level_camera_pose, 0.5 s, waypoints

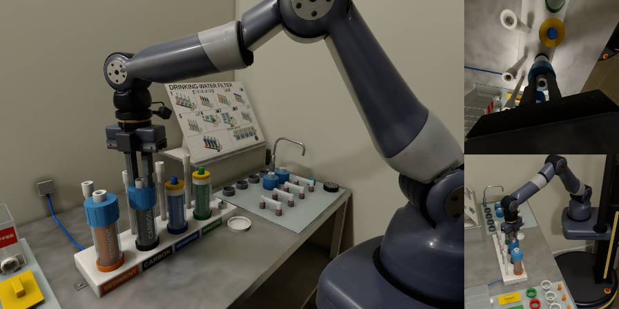R -196 224 506, 0 100 0, 97 0 -23, 23. Base. Camera 418, 0 31 95, 100 -1 0
R451556377500600500597500477023 B500500500

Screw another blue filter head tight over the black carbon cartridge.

R451556376500600500541500409000
